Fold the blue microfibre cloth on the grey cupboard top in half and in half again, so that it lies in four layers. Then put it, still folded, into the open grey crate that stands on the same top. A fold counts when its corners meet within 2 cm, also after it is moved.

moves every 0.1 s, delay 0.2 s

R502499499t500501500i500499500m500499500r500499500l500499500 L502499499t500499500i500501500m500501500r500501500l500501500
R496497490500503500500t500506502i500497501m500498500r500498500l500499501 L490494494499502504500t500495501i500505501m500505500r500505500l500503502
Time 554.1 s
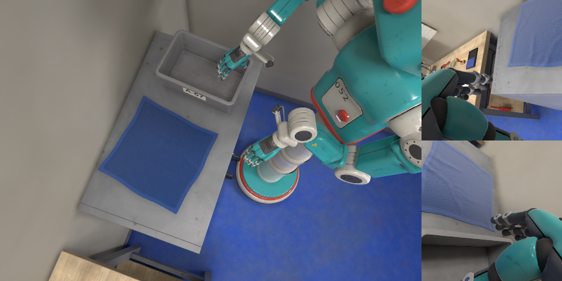C576 R514696345500600500411500455063t510492581i514569582m503570583r492570580l481569568e567654392 L530691285500600500590500545063t510508581i514431582m503430583r492430580l481431568e589682275

R486492476499509500500t500520503i500489503m500493501r500496500l500497501 L473484486497504509500t500494501i500506501m500506500r500506500l500504502
R479488466498512500500t500507501i500496501m500498500l500498501 L461478480496506513500t500493500i500506500r500505500l500507503e473490480
R477487463498513500500t501516500i500491501m500496500r500496500l500497502 L456477478496507514500t500494500i500505500m500506500r500506500l500503501e470485468
R477484463499514500500t500495499i500502499m500500499 L457477477496507514500t500495500m500503500r500506500l500504502e471480463
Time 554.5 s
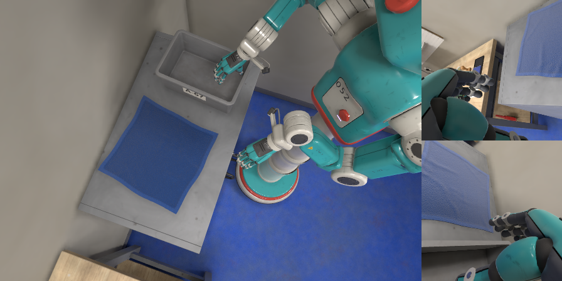C576 R511694339500600499407500463052t510503584i514563584m503566583r492567580l481566569e562658389 L522686282492600497591509541057t510503582i514436583m503435583r492435580l481435569e585681273

R479480464499514500500t501515499i500494500m500493500r500496500l500497502 L458476478496507514500t500483500i500508501m500506500r500507500l500504501e473476464
R484470469498513500500t500492499i500505498m500497500 L461476479496507514500t500494500i500505500m500505500r500505500l500509502e476473467
R488459476498512501500t500494499i500505498m500497500r500497500l500497501 L463477480496506514500t500490500i500510500m500512500r500511500l500508501e480474475
R491451483498510501500t499490499i500508498m500499500r500498500 L467480483497505512500t500497499i500509499m500512500r500512500l500511500
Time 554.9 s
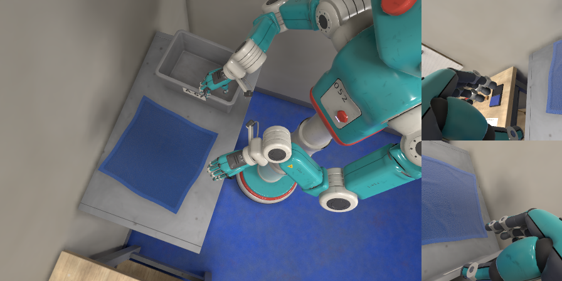C576 R500685322501600497401500484036t510512583i514555585m503561583r492562580l481563570e542670370 L500676271469595493590532529036t510489582i514444583m503442583r492443580l481442572e571671255

R494447487498508500500i500505498e455470481 L471483486498505510500t500497500m500510500r500505500l500504500
R497446491499507500500t500500499i500503498m500498500r500498500l500499501e449440503 L475485487498505509500t500497500i500506500r500505500l500504500
R498447497500508500500i500503498e457425511 L477487488497504508500t500497500i500505500m500505500r500505500l500505500
R499447499499509500500t501509500i500502500m500497500r500498500l501498501e472427507 L478487489497503508500t500491500i500505500m500505500l501504500
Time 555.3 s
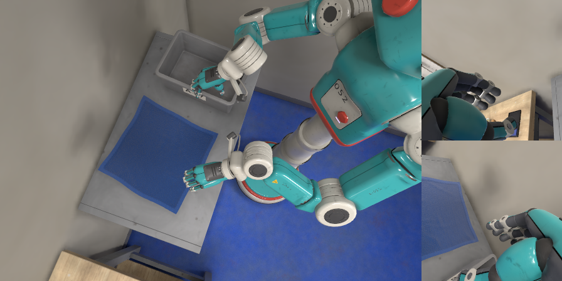C576 R497666316500600494400499495048t510502583i514560585m503560583r492561580l481561571e529665361 L488669265456589492587545522024t510487582i514452583m503453583r492452580l481451572e566665252

R499444497498508500500t502526496i500491500m500492499r500498500e483432499 L479486489498504508500t500495500i500506500m500505500r500505500l501505500
R500443495499508500500t500501500i500498498m500498500r500497500l500498500e491437494 L479486487498504509500t500496500i500505500m500505500r500505500l500506500e492490500
R500442494499508500500t500504500i500501499m500497500r500498500e497442491 L478487486498504509500t500495500i500505500m500505500r500505500e486484503
R501452496499506500500t499487501i500502498m500502500l500499500e502455492 L482489489498503507500i500506500m500505500r500505500l500506500e487483503
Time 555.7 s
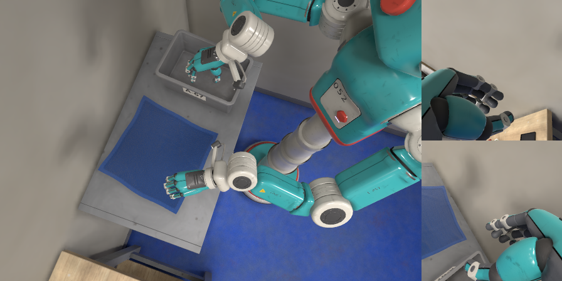C576 R495644315499600494400500508028t511517581i513556585m503555582r492558580l482559572e516635364 L477663260446583491582555515011t510480582i514459583m503459583r492458580l482456572e562660251

R502474498e502478496 L492493495t500495500i500505500m500506500r500505500l500506500
Re500496498 Lt500495500i500506500m500506500r500506500l500506500
Lt500494500
R502499500t500499500 Lt501488496i499507497m500503498
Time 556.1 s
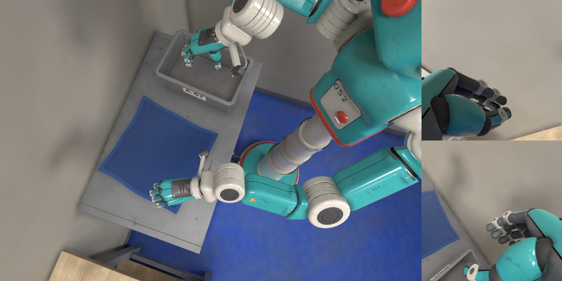C576 R495629314499600493401500515039t510507582i513556583m503556582r492557580l482558572e516617362 L470660256439579492578562511000t510475582i514465583m503465583r492464581l481463573e558655251

Lt504472484i498516492m501508495
Lt503479490i499511495m500505497
R503499498 L504499499t503489496i500506498m501503499
R504499498 L505499499t502500500i500501500m501501500
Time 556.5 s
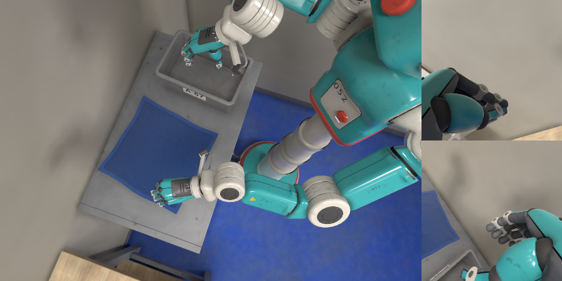C576 R495629314499600493401500515041t510505582i513556583m503556582r492557580l482558572e515617362 L470660257439579492578562511000t508468581i514469582m502468582r492468580l481466572e558655251

Lt501500500i501500500
Lt501500500m500501500
Lt501499499
Lt500499500i499500500
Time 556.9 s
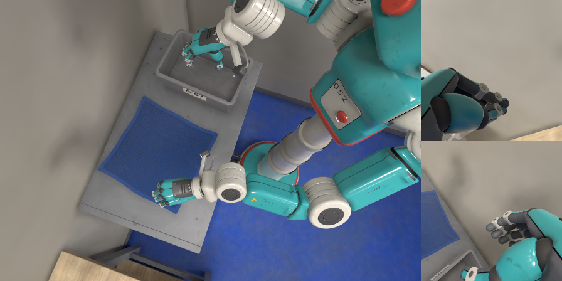C576 R495629314499600493401500515041t510505582i513556583m503556582r492557580l482558572e515616361 L471660256439579492578562511000t509470582i515468582m502468583r492468580l481466572e558655251

Li499500500
hold
R502500499 L503500500t501497499
R502503499e500502499 L503503500e498503503
R502507499e500506499 L503507500e498509504
R502511500e500512499 L502511500i500502499m501501499e497513504
R502514500e499516498 L502514499e497516504
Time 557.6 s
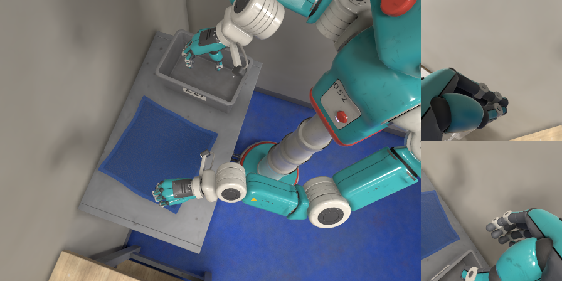C576 R495629314499600493401500514041t510505582i513556583m503556582r492557580l482558572e515617361 L471660256439579492578562511000t509470582i514467583m502468583r492468580l481466572e559656251

R502518499e499519498 L503518499t501497499i500503499m500502499e498519504
R503521499e499521499 L503521500t500496498m500502499e499521504
R503525499e499523500 L503524500e499522504
R503524500e499523500 L502524500t500499499i500501499m500501499e498521504
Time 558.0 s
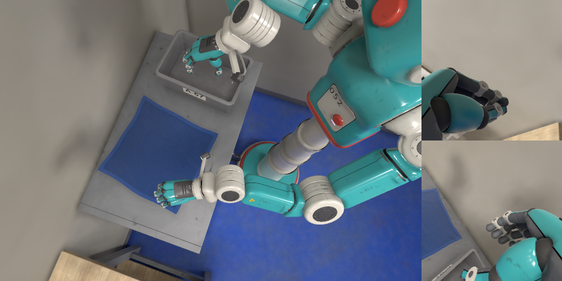C576 R495636314499600493401500515041t510505582i513556583m503556582r492557580l482558572e515623362 L471667256439579492578562511000t509470582i515467583m503467583r492468580l481466572e558663253

R502521500e499521499 L502521500i500501500e498520503
R502519500e499520498 L503519500e498520502
R502519499e499520498 L503519499t500496499i499503499m501502499e498520501
R502520499e499521498 L502520499t500497499i499503499e498520501
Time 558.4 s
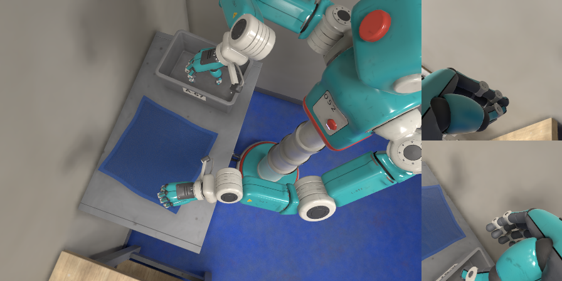C576 R495646314499600493401500515041t510505582i513556583m503556582r492557580l482558572e515632362 L471677256439579492578562511000t509470581i515467583m502468583r492468580l481466572e559673254

R502521499e499522498 L502520500e497521502
R502521500e499522499 L503521500t500499499i499502499e498522502
R502520500e499521498 L503520500e498521502
R503519499e499521498 L502519500t500498499e497519501
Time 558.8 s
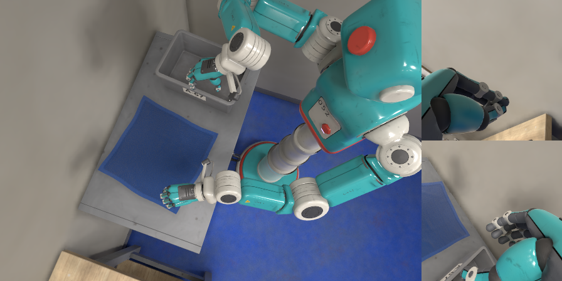C576 R495655314499600493401500515041t510505582i513556583m503556582r492557580l482558572e515641362 L471686256439579492578562511000t509470581i515467583m503467583r492468580l481466572e558683254

R503520499e499521498 L502520500t500496499i500503499e497520501
R502521499e499522499 L503520499e498521501
R502522500e499522499 L503521499e498521502
R502519500e499521499 L502519500t500498499i499502499m499501499e497519501
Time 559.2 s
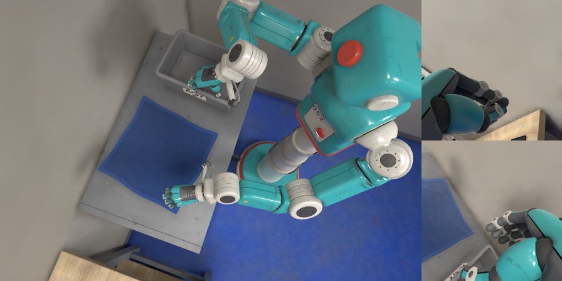C576 R495664314499600493401500515041t510505582i513556583m503556582r492557580l482558572e515650362 L471695257439579492578562511000t509470581i515467583m503468583r492468580l481466572e558692254

R502520500e499521498 L502520500e497520501
R502520499e499521498 L502520500i499501500e498521501
R502521499e499522499 L502522500t500497499i499502499m500502499e498522502
R502520499e498522498 L502520500i499503499e498521501
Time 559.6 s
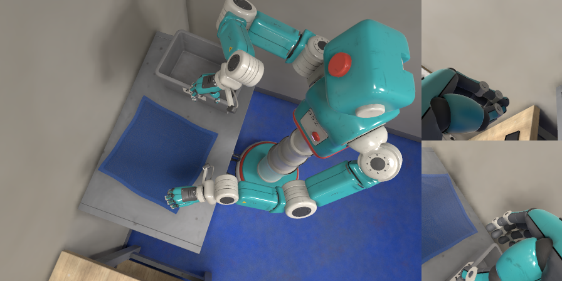C576 R495673314499600493401500515041t510505582i513556583m503556582r492557580l482558572e515658362 L471704256439579491578562511000t509470581i516468583m502467583r492468580l481466572e558702255

R502521500e498522499 L503520500e498521501
R502520500e499521499 L503520499t501497499e498520501
R502519500e499519499 L502519499m501502500e497519501
R502519499e499520499 L502519500t501498499i499502499e497520501
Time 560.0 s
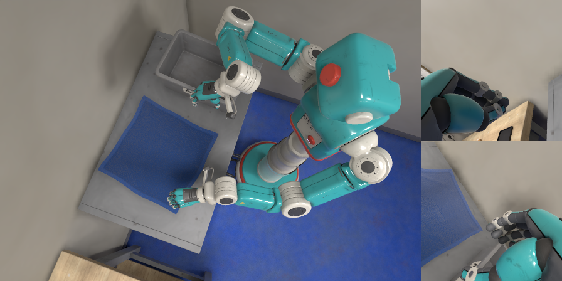C576 R495682314499600493401500514041t510505582i513556583m503556582r492557580l482558572e514667362 L471713256439579492578562511000t509469581i515468583m502468582r492468580l481466572e558712255

R502520499e498521499 L502520500e497521501
R502520500e498521499 L502520500t501497499i499503499e497521501
R502520500e499521499 L502520500e498521501
R502521500e498521499 L502521500m500502499e498521501
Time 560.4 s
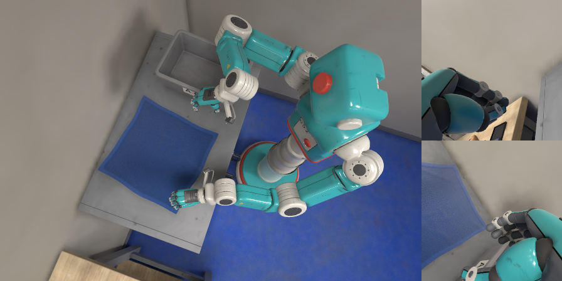C576 R495690313499600493401500515041t510505582i513556583m503556582r492557580l482558572e514676362 L471722256439579492578562511000t509470581i515467583m502468583r492468580l481466572e558721255

R502520499e498521499 L502520499t500498499i500502499m500501499e498521501
R502520499e498520499 L502519499e498521501
R502519500e498520499 L503519500t500499499e497521501
R502518500e498520499 L503518500t500498499e497521501
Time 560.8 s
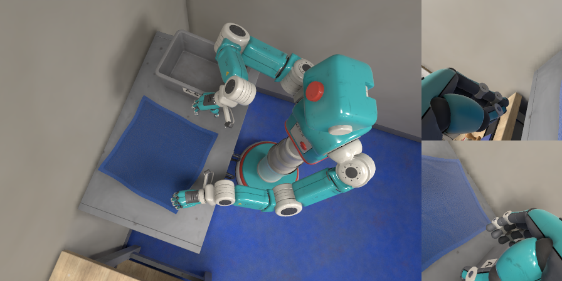C576 R495699314499600493401500515041t510505582i513556583m503556582r492557580l482558572e514684362 L471730256439579492578562511000t509470581i515468583m502468583r492468580l481466572e557731256

R502517500e498519498 L502517500t501497499e497520501
R502515499e498518497 L502514500t501496499m501502499e496519501
R502511499e499514498 L502510500e496515501
R502506500e499509498 L502506500e497509501
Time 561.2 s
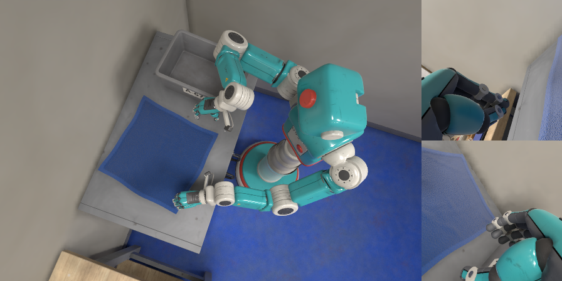C576 R495707314499600493401500515041t510505582i513556583m503556582r492557580l482558572e513693362 L471739256439579492578562511000t508470581i515469582m502468583r492468580l481466572e557740256

R502502500 Lt500497499m500502499e498502502
Lt500498499
hold
hold
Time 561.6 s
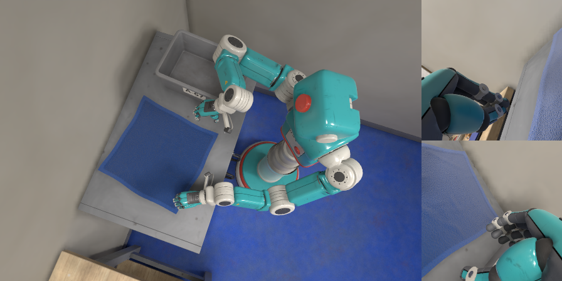C576 R495711314499600493401500515041t510505582i513556583m503556582r492557580l482558572e513696362 L471741256439579492578562511000t509470581i515469582m503468583r492468580l481466572e556745256

Lt500497499
Re502496502
Re507487505
Re510481506
Re511480506 Lm500501499
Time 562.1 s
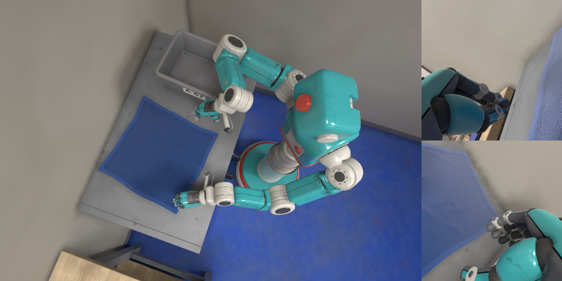C576 R495711314499600493401500514041t510505582i513556583m503556582r492557580l482558572e513696362 L471742256439579492578562511000t509470581i515469582m503468583r492468580l481466572e556745257

Re512480504
Re512481503
Re513480501
Re514479500
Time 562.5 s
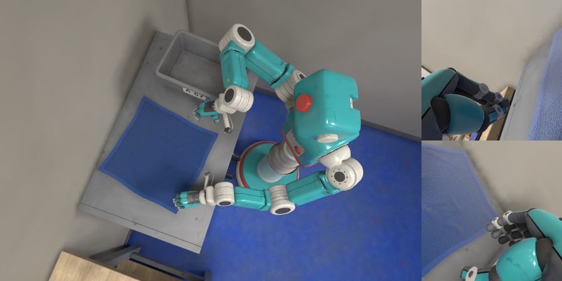C576 R495711314499600493401500514041t510505582i513556583m503556582r492557580l482558572e518687365 L471742257439579492578562511000t509470581i515469582m503467583r492468580l481466572e556745257

Re516479498
Re517479496
Re518478494
Re519478492
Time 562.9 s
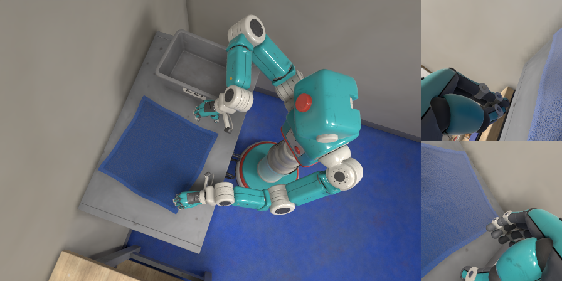C576 R495711314499600493401500514041t510505582i513556583m503556582r492557580l482558572e525679366 L471742257439579492578562511000t509470581i515469582m503467583r492468580l481466572e556745257

Re514484493
hold
hold
hold
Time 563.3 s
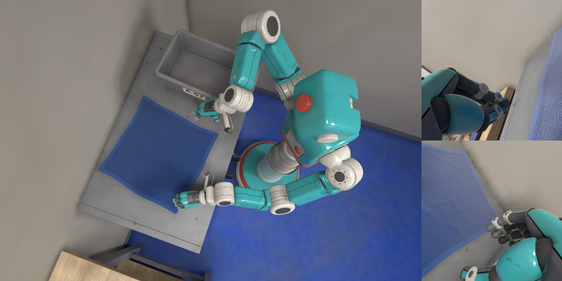C576 R495711314499600493401500515041t510505582i513556583m503556582r492557580l482558572e533670364 L471742256439579492578562511000t509470581i515469582m503467583r492468580l481466572e556745257

hold
hold
hold
hold
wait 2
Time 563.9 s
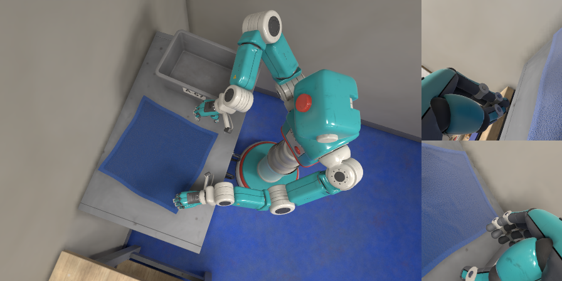C576 R495711314499600493401500515041t510505582i513556583m503556582r492557580l482558572e533670364 L471742256439579492578562511000t509470581i515469582m503467583r492468580l481466572e556745257

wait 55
Lt501498499
hold
hold
R502517500e489508500 L496507500
R503536501e480517501 L490516500t500498499e494493499
R503544501e476523501 L488520501500501500500
R503542501e476525499 L489520501
R503538500e478525498 L493521501
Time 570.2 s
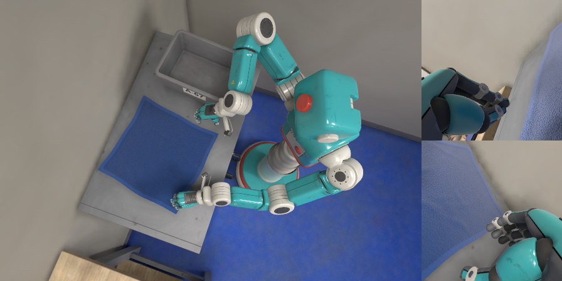C576 R495721314499600493401500515041t510505582i513556583m503556582r492557580l482558572e529673365 L468746257439579492578562511000t509470581i515469582m503467583r492468580l481466572e555744257

R503533500e481524497 L497521501e496495503
R502527500e484522498 L500519500e497496501
R502520500500501501500e488518498 L501515499e498497501
R502511500 L502509500
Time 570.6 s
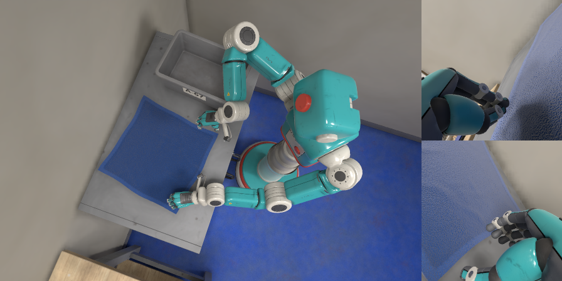C576 R496736314499600493401500515041t510505582i513556583m503556582r492557580l482558572e520683365 L464755257439579492578562510000t509470581i515469582m503467583r492468580l481466572e554743258

R502503500500500500500 Lt502490495i499506497m500505498r500504500l501504500
Lt505473482i497517490m501511494
Lt509464465i495524482m502516491
Lt509467465m502515490
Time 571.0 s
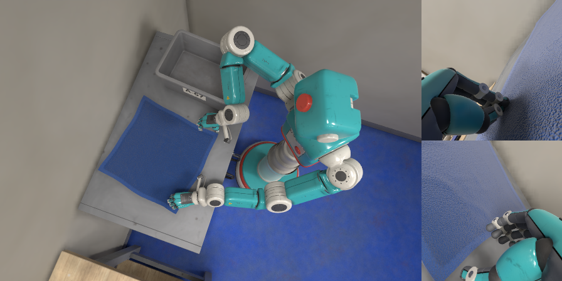C576 R496740314499600493401500515041t510505582i513556583m503556582r492557580l482558572e517688364 L464758257438578492578562510000t509468580i516469582m502467583r491469581l481468573e553743258

R501499499 Lt508477474i497521482m502513491
Lt506487486i498517485m501510493
Lt506488488i498515487m501508495
Lt507487488
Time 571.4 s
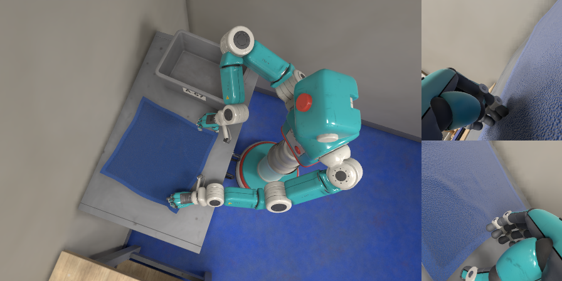C576 R496740314499600493401500515041t510505582i513556583m503556582r492557580l482558572e517688364 L464758257438578492578562510000t509448568i513478577m503475578r492472580l482470572e553743258

L504503498t507486486
L508503495t507485484i498515488
L513503491t508485483
L516503487t508485484
L518503486t508486484
L519503486
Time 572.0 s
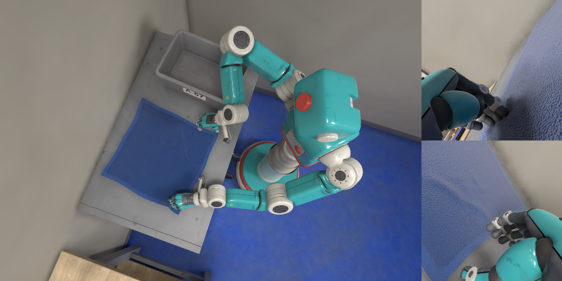C576 R496740314499600493401500515041t510505582i513556583m503556582r492557580l482558572e517688364 L466758256439578492578562510000t509448570i513478578m503475579r492472580l482470572e555744256

L519503486
L519503485
L519503485
L519503485
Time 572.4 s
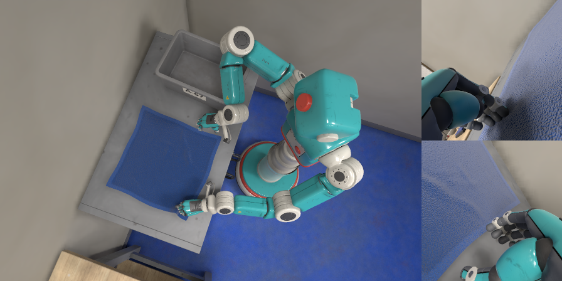C576 R496740314499600493401500515041t510505582i513556583m503556582r492557580l482558572e517688364 L473758250438578492578562510000t509448570i513478578m503475579r492472580l482470572e562747250

L519503485
L519503486
L517501487500501499500t507486485l499499500
L511491491498506495500t505494495i499508494m500502499r499497500l499497500
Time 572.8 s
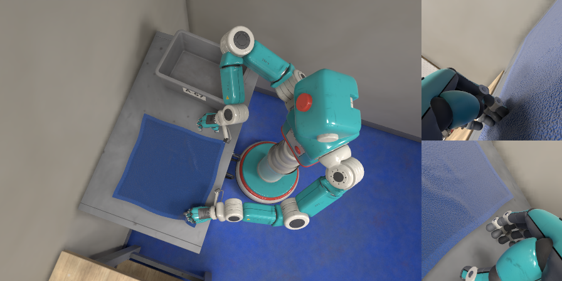C576 R496740314499600493401500515041t510505582i513556583m503556582r492557580l482558572e517688364 L480758244438578492578562510000t509448570i513478578m503475579r492472580l482470572e569749245

L505480495497510490500t503510506i501496501m499493502r499492500l499494500
L502478497496512487500t501531511i502480505m499483504r499484501l498487500
L503484497496511485500t501527511i502485505m499487504r500492500l499491500
L503489497497511485500t500532510i501481503m499483503r501491500l499487499
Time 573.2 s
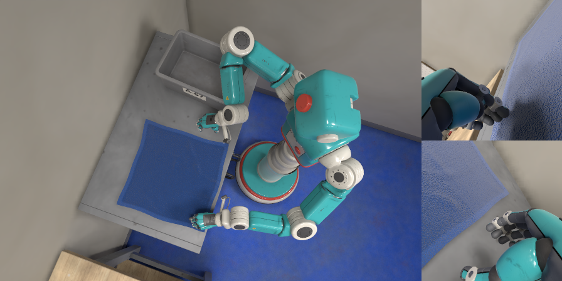C576 R496740314499600493401500515041t510505582i513556583m503556582r492557580l482558572e517688364 L484754241444583495583556503000t509450571i513477578m503474579r491470580l483469573e571744237

L502491497497510485500t500522508i500489503m500491502r501497499l501496499
L502492497497510484500t500525506i501483502m500487501r501491500l500489499
L502492497497510484500t501510502i499494501m501495501r500495500l500495500
L502493497497510485500t501511500i499490500m500491500r500490500l500490500
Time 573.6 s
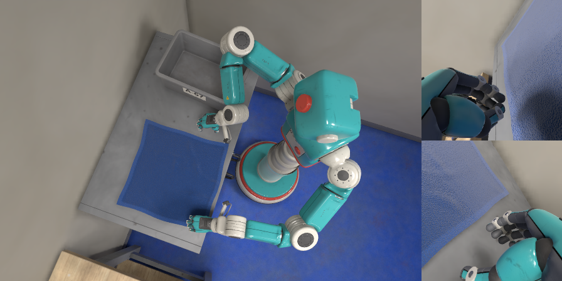C576 R496740314499600493401500515041t510505582i513556583m503556582r492557580l482558572e518688365 L485749239463593498592537487007t509476581i515459582m502458582r492458580l481456573e567732232

L502493498497510485500t500504500i499497500m500497500r500496500l500496500
L502493498496510484500t500508500i500492500m500492500r500492500l500492500
L502493498497509485500
L502495499498506491500
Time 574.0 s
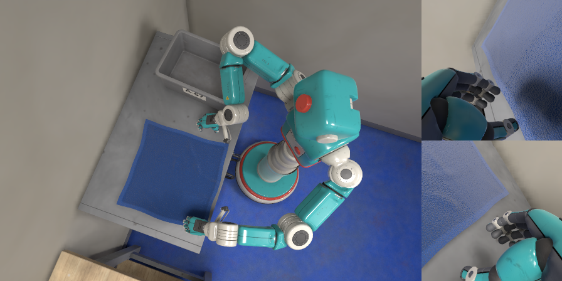C576 R496740314499600493401500515041t510505582i513556583m503556582r492557580l482558572e518688365 L485747237484599497595514472030t510489582i514449583m503449583r492449580l482447572e560724234

L503498500
Ll500499499
hold
hold
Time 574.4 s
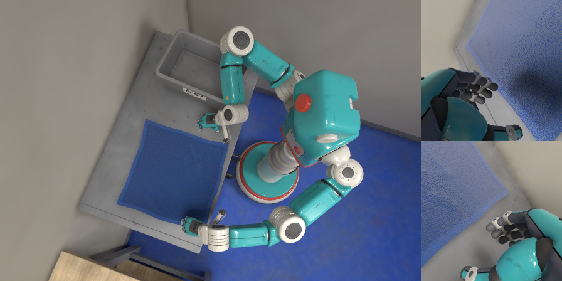C576 R496740314499600493401500515041t510505582i513556583m503556582r492557580l482558572e518688365 L486745237498600495593500463040t510494583i514444583m503444583r492444580l481442572e554718238

hold
L502500502
hold
hold
L503499501
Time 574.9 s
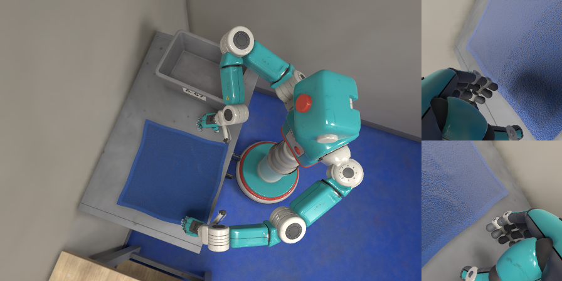C576 R496740314499600493401500515041t510505582i513556583m503556582r492557580l482558572e518688365 L486745237498600495593500463041t510494583i514444583m503444583r492444580l482443573e554718238

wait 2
R511509490505498500500e490501479 L505504500500505500500
R520518479511496499500e483501458 L507509500500510500500
R523523474513495498500 L507513499501512500500
R522524476512496498500 L507514498501511500500
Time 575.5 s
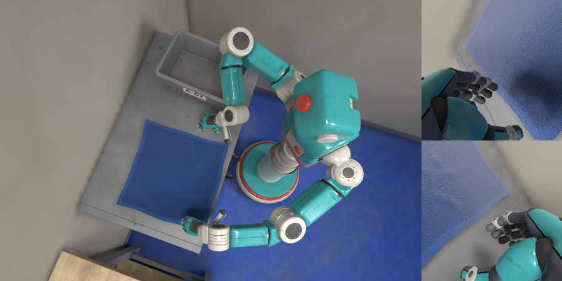C576 R497742313499600495401500514041t510505582i513556583m503556582r492557580l482558572e516688362 L486746237498600495592500461041t510494583i514444583m503444583r492444580l482443573e554718238

R516524484508497499500 L506517499500508500500
R509523492504499500500 L505520501500504500500
R503521498 L504519502
R501516501 L503515503
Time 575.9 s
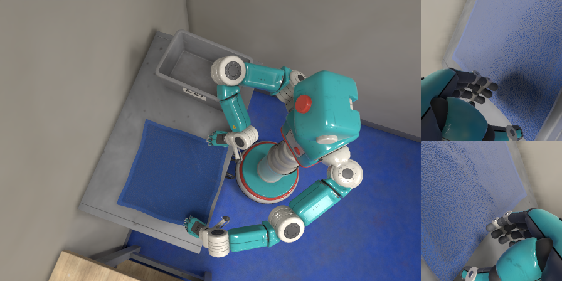C576 R505752304501599512400500508041t510505582i513556583m503556582r492557580l482558572e511690342 L488752236498600496585500447041t510494583i514444583m503444583r492444580l482443573e554721239

R501509501500500500500 L503508502
Lt500495500i500502500m500502500r500506500l500505499
Lt501487499i500507500m500504500
Ri501499501m500500501 Lt502483497i500510499m500506499
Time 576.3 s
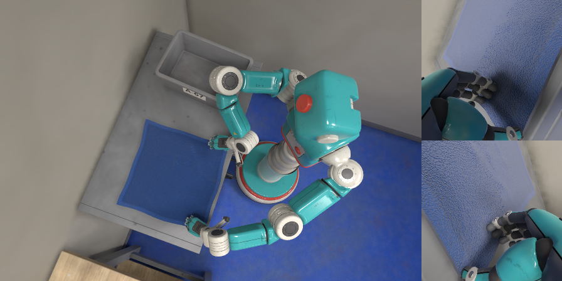C576 R506758303500599513400499508041t510506582i513557582m503556582r492557580l482558572e510694338 L488758236497600496584500446041t509495582i514444583m503444583r492444580l482443573e554723240

Lt502487498i500509499r500503500l500502500
Ri501499501 Lt502491498i500508499m500506499r500505500l500505500
Lt501500500m500504500r500506500l500506500
R501503502t501500500 Lt500503501i500504500m500503501r500506500l500506500
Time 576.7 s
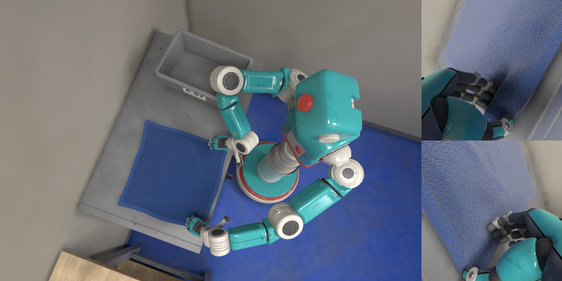C576 R506758303501599513400499508041t509506582i513557583m503556583r492557580l482558572e510694338 L488758236497600496584500446023t510481581i513449582m502449582r492450580l482448572e553723241

Rt501505500i501496500m500495500r500495500l500495500 L502502500t501494499i500508499m500505500
Lt503478490i500517496m500509498l500502500
Rt500505500m500495500r500495500 Lt506465475i500525490m501514495r500502500l500502500
Rt500505500i500495500m500494500r500495500l500496500 L503501501t506469473i500523489m501513495r500503500l500503500
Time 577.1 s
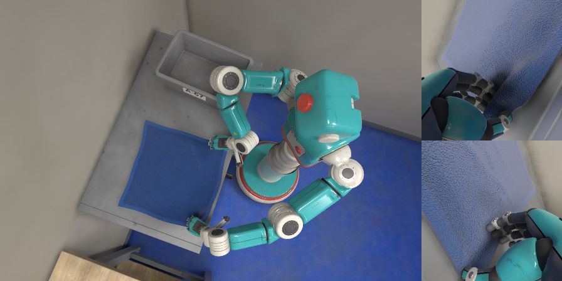C576 R506758303500599513400499508040t510505582i514556583m503555583r492556580l482557572e510694338 L488758236497600496584501446017t510480580i513452582m503453582r492456580l482455572e553723241

Rt501505500r500495500l500495500 Lt506473476i500523489m500511496r500504500l500504500
Rt501502500m500494500r500495500l500495500 Li500524488m500512496r500504500l500504500
Rt501500500i501495500m500494499r500495500l500495500 Lt506473475l500504500
Ri501495500m500494499r500495500l500495500 Lt506472473i500526486m501513494r500503500l500504500
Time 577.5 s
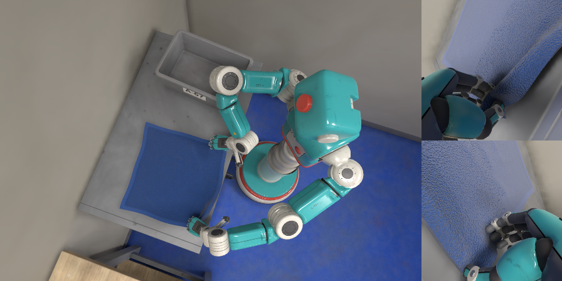C576 R506758303500599513400499508034t509508582i513554583m503551583r492549580l482550572e510694338 L488758236497600496584500446000t511468577i513458581m503460580r492460580l482458572e553723241

Ri501495500m500494499r500495500l500495500 Lr500503500
Ri500495500m500495500r500495500l500495500 Lt506472472i499527486m500514494l500502500
Rm500495500r500495500l500495500 Li499527485r500502500l500502500
Ri500495500m500495500r500495500l500495500 Lt506471471m500514493r500502500
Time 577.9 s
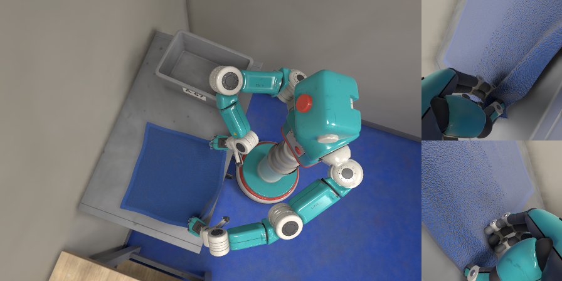C576 R506758303500599513400499508030t509508582i514551583m503546582r492543580l482544572e510694338 L488758236497600496584500446000t512468578i514459582m504461581r492464580l482463572e553723240

Ri500495500m500495500r500495500l500495500 Lt506470470i499528484m501514493r500502500l500502500
Ri500495500m500495500r500495500l500495500
Ri500497500m500494500r500495500l500495500
Ri500501500m500494499r500494500l500495500 Lm501514492r500501500
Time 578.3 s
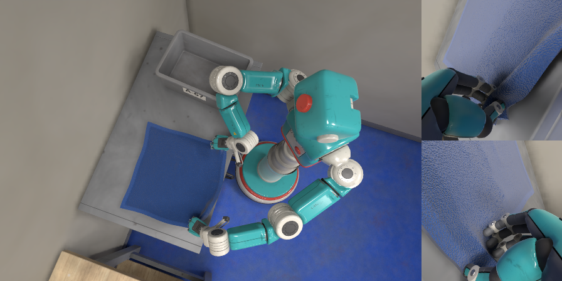C576 R506758303500599513400499508027t509508582i514548583m503542583r492537580l482538572e510694338 L488758236497600496584500446000t512469578i514459582m502462582r492466580l481465572e553723240

Rm500494499r500494500l501495500 Li499528483
Rm500494499 Lr500501500
hold
Rt502519497i500494499m500495498r500507499l500505500
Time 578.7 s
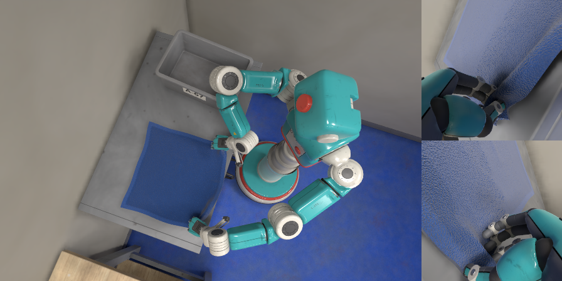C576 R506758303500599513400499508023t509508582i513546582m503538583r492531581l481532572e510694338 L488758236497600496584500446000t512469578i514459582m503463582r492467581l481466572e553723240

Rt505537485i500484494m501490494l500507500
Rt508547468i500476488m501486490r500505500l500505500
Rt508536470i500478488m501485491r500499500l500500499
Rt507533472i500481490
